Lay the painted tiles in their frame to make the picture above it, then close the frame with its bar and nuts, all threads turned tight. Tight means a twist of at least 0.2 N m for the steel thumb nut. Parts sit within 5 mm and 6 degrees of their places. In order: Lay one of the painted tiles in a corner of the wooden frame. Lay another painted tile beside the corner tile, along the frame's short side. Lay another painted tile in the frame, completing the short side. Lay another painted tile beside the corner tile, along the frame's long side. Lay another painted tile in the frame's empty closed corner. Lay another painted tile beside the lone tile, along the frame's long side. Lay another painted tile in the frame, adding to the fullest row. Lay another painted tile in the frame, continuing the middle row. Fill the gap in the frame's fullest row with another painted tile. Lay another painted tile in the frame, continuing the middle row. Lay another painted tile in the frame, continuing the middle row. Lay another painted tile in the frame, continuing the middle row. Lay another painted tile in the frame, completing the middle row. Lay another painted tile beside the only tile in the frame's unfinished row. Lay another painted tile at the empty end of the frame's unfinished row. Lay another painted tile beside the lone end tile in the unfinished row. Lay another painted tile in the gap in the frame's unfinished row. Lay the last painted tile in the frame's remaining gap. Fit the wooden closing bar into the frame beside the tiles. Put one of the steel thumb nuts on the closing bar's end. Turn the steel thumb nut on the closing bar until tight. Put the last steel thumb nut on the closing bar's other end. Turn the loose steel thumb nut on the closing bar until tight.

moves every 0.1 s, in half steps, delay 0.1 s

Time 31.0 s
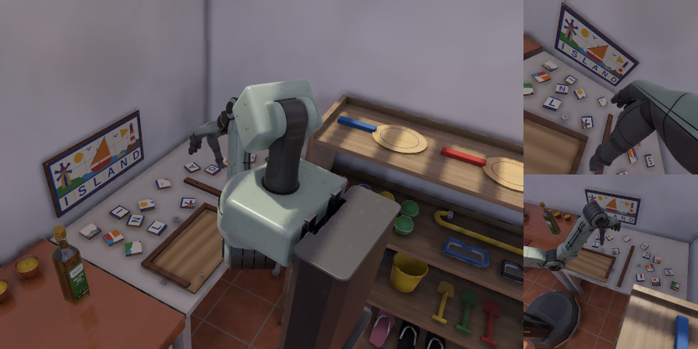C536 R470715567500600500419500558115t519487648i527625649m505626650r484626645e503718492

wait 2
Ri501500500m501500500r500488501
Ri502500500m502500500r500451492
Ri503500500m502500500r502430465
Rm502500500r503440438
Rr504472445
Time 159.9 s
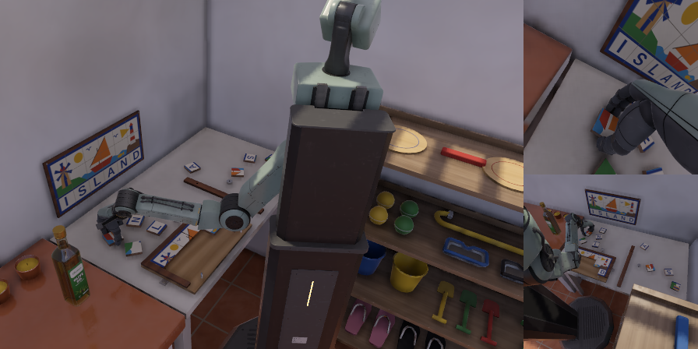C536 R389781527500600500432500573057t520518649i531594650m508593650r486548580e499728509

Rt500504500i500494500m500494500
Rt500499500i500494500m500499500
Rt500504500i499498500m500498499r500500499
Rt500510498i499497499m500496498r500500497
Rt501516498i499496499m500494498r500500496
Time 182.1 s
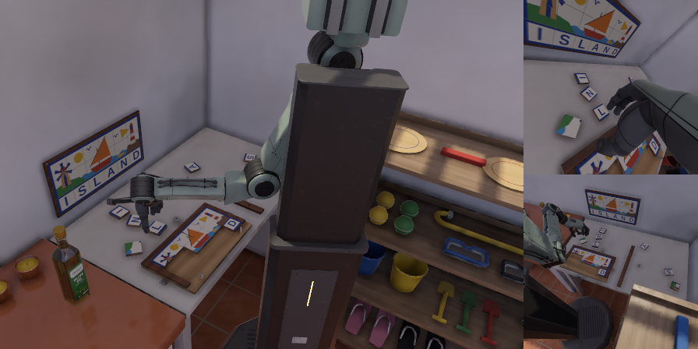C536 R424748517501600500486500599067t520513649i531599650m508599650r486548579e516687502

R447478495500478503500
R468486497500486503500
R486494499
hold
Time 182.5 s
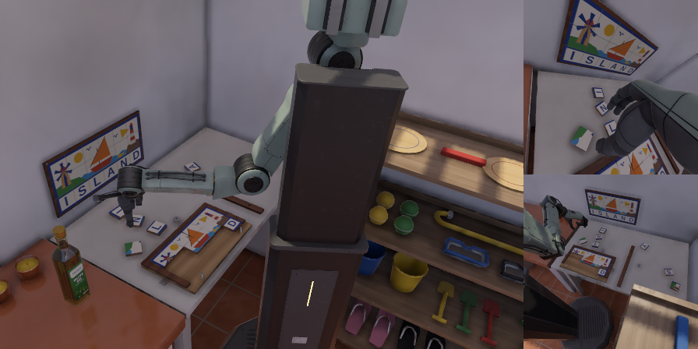C536 R411743516500600501468500595067t520513649i531599650m508599650r486548579e510683502

hold
hold
R500502500
R500512500e502514501
R500528500e502532501
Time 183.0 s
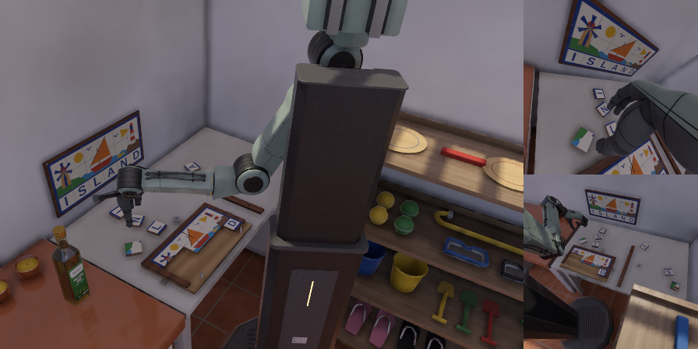C536 R411743516500600501468499595067t520513649i531599650m508599650r486548579e509683502

R502542501e502542501
R500550500e500542500
R500552500e500542500
R500544500e500542500
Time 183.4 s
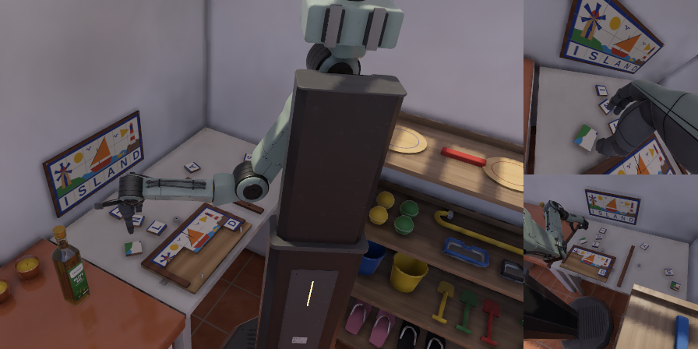C536 R411752516500600501468499595067t520513649i531599650m508599650r486548579e509691502

R500540500e502542501
R501538498e502542501
R501540498e502542501
R500542500e500542500
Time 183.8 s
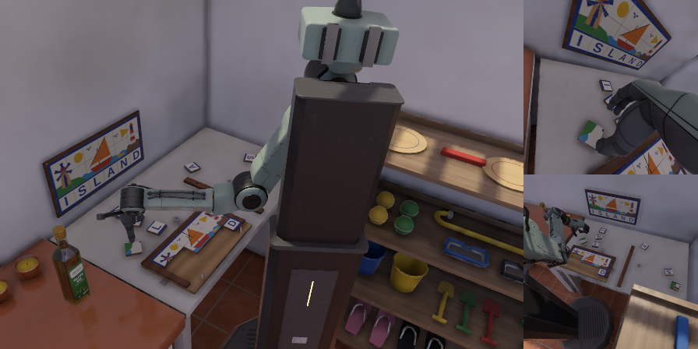C536 R411762516500600501468499595067t520513649i531599650m508599650r486548579e509701502

R500542500e500542500
R500538500e502542501
R500530500e502542501
R502516501e502528501
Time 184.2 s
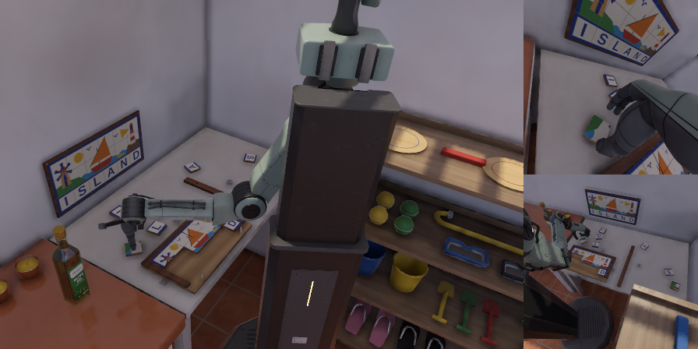C536 R411771516500600501468499595067t520513649i531599650m508599650r486548579e509710502

hold
R500500500
hold
hold
